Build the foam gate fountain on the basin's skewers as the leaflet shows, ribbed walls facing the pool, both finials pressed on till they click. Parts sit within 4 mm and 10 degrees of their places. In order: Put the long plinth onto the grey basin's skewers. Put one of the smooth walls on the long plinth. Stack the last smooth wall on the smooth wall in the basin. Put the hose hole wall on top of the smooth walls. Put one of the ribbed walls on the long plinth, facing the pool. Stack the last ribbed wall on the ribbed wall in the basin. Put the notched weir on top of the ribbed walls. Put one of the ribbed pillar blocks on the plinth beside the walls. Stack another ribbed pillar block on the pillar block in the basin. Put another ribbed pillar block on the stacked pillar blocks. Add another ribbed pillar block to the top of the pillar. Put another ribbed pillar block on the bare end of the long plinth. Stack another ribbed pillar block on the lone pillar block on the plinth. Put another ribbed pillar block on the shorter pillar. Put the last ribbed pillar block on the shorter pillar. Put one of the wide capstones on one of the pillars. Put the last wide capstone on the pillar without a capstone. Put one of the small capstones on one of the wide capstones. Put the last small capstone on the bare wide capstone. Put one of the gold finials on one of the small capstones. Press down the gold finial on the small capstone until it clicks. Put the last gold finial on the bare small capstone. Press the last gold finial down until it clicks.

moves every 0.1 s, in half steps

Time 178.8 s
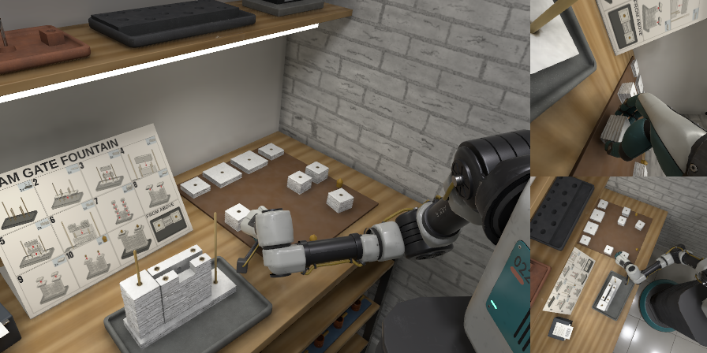C534 R510682448539583540428500569049t516514625i521577625m503577625r487577621l473572609e590640413

R499450498
R499446498t500521496
R499450498
R499466498
hold
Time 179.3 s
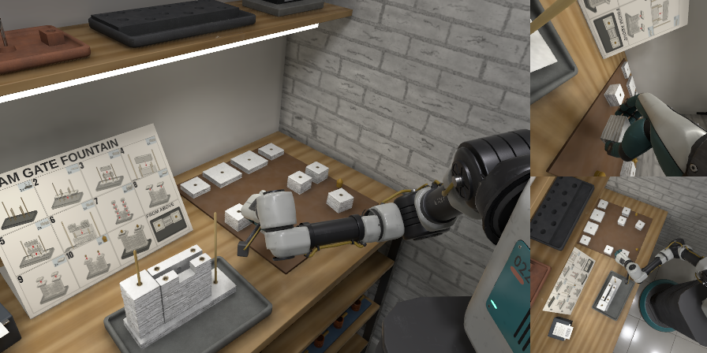C534 R510671448539583540428500569049t516514624i521577625m503577625r487577621l473572609e589634421

hold
hold
R474478489497500499500
R446458483496502500500
R421438473494502500500
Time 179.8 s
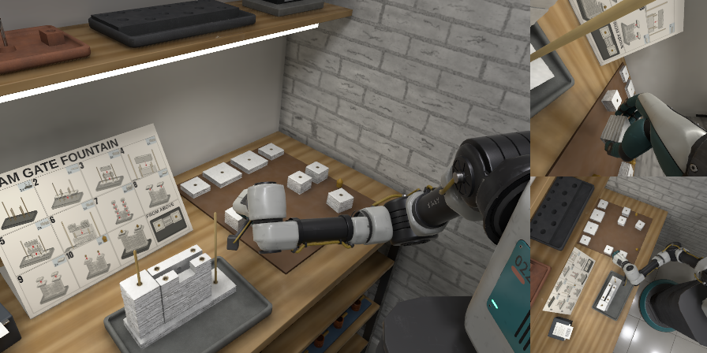C534 R504666446539584538429502570048t516514624i521577625m503577625r487577621l473572609e583637418

R411434470493504498500
R407430466493504498500t499521497m501493499
R407432461494502500500
R409434454496502500500
R413436448497502499500
